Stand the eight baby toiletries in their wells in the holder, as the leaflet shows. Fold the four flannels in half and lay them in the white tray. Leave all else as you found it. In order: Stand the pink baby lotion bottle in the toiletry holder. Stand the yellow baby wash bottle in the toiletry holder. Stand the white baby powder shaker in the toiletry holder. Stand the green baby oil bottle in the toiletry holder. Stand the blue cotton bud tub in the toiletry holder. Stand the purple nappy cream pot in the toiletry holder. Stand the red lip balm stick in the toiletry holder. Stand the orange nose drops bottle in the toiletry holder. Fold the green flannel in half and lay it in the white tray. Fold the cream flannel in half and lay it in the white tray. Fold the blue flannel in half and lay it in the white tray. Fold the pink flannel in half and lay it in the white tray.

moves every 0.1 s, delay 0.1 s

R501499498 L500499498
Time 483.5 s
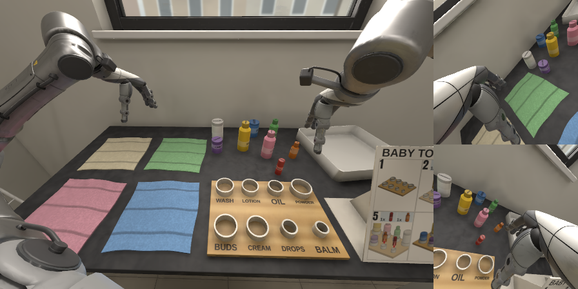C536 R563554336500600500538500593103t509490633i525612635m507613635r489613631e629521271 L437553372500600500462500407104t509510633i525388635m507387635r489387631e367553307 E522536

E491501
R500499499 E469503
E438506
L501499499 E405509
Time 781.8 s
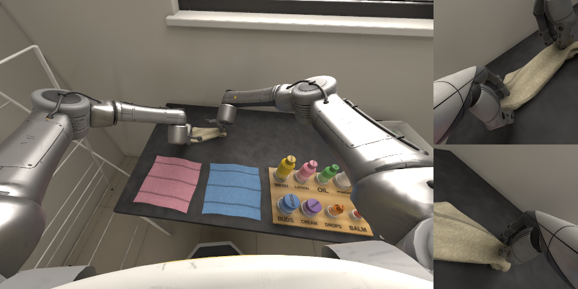C552 R507663404499600500503500600004t518544633i528564636m507566636r488557632e566563336 L463665388499599512507512401024t517463631i524426634m506420634r489423631e406563322 E496552

Rt503530485 Lt499498500i500505500r500504500
Rt503530485 L500502498t498505502i500501501m500504500r500505500
Rt503530485 Lt498507503i500500501r500505500
Rt503530485 Lt498506503i500499501
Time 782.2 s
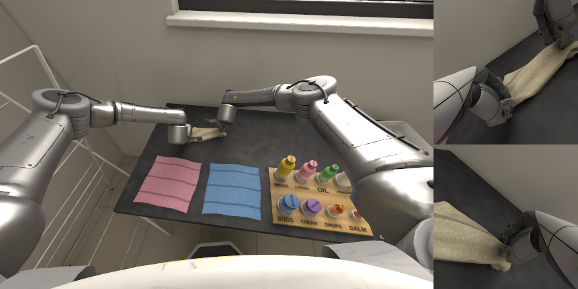C552 R507663404499600500503500600004t518544633i528564636m507566636r488557631e566563336 L463665388499599512507512401020t516463632i524431634m506424634r489429631e406563322 E496552

Rt503530485 Lt499505502m500503501r500503500
Rt503530485
Rt503530485 Lt499503500i501497500r500499500
Rt503530485 Lt499505500i501495501m500501500r500494500
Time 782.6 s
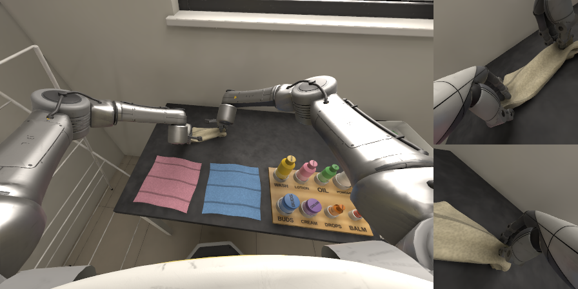C552 R507663404499600500502500600004t518544633i528564636m507566636r488557631e566563336 L463665388499599512507512401026t515469634i524430634m506424635r489430631e406563322 E496552

Rt503530485 Lt499507500i501493501m500499500r500492500
Rt503530485 Lr500493500
Rt503530485 Li500493501
Rt503530485 Lt500499500i500497500m500501500r500501500
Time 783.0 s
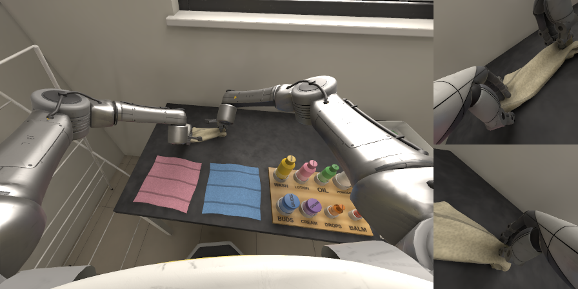C552 R507663404499600500503500600004t518544633i528564636m507566636r488557631e566563336 L463665388499599512507512401035t514475634i524426635m506423635r489422631e406563322 E496552

Rt503530485 Lt500497500i500500501m500501500r500505500
Rt503530485 Lt501491499i500504500m500502500r500506500
Rt503530485 Lt501486497i500507499m500504499
Rt503530485 L500503498t501482495i499510497m500506499r500503500
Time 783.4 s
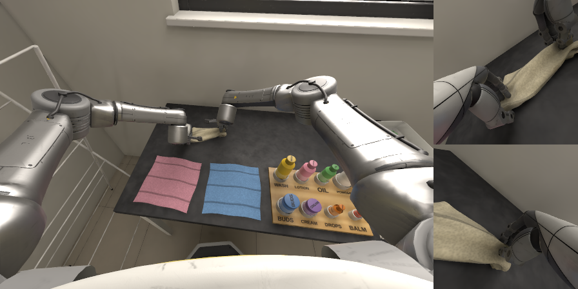C552 R507663404499600500502500600004t518544633i528564636m507566636r488557631e566563336 L463665388499599512507512401024t516467633i524429635m507424635r489428631e406563322 E496552

Rt503530485 Lt501485495i499510497m500507498r500503500
Rt503530485 L500502497t500487496i499509497m500508499
Rt503530485 Lt500488496i499509497m500508498r500502500
Rt503530485 Lt500486495i499512497m500507499r500503500
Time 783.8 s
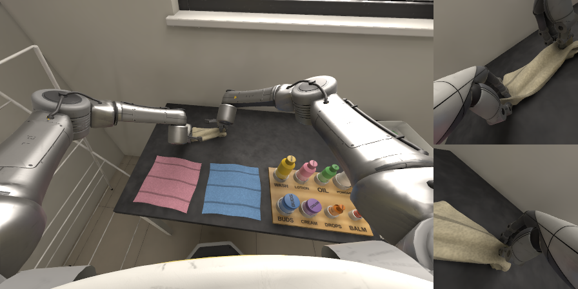C552 R507663404499600500502500600004t518544633i528564636m507566636r488557631e566563336 L463666388499599512507512401005t518454629i524435633m507430634r489431631e406563322 E496552

Rt503530485 Lt500485494i499513496m500507498r500503500
Rt503530485 Lt501484493i499515496m499508499r500503500
Rt503530485 Lt501483492i499516495m499508498r500503500
Rt503530485 L500503498t501482492m499508498r500503500
Rt503530485 Lt501480490i498517493m500509497r500503500
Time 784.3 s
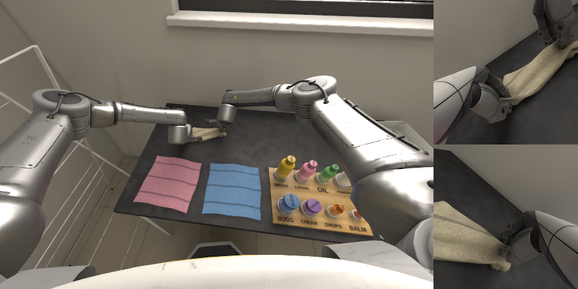C552 R507663404499600500502500600004t518544633i528564636m507566636r488557631e566563336 L463666388499599512507512401003t518453630i525436634m506433634r489436631e406563322 E496552

Rt503530485 L500502497t501480490i497518493m500509497r500503500
Rt503530485 Lt502479490
Rt503530485 Lt502479490m500509497
Rt503530485 Lt502479490i498519493
Rt503530485 L499503498t502478490m500509497r500501500
Rt503530485 Lt502478489
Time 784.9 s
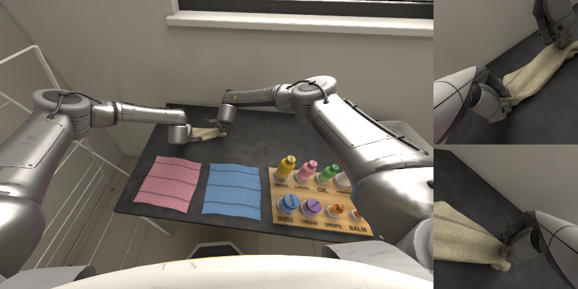C552 R507663404499600500502500600004t518544633i528564636m507566636r488557631e566563336 L463666388499599512507512401002t518453631i525436635m507434634r489439632e406563322 E496552

Rt503530485 L499502498t502477489i497520492m499510497r500502500
Rt503530485 Lt502477489
Rt503530485 Lt502477489
Rt503530485 L499503498t502476488i498521492m500510496r500501500
Rt503530485 Lt502476488
Rt503530485 Lt502476488m500511496r500501500
Rt503530485 Lt502476488
Rt503530485 Lt502475488r500501500
Rt503530485 Lt502475488
Rt503530485 Lt502475488
Rt503530485 Lt502475487i496521491r500501500
Rt503530485 Lt502475487m499511495
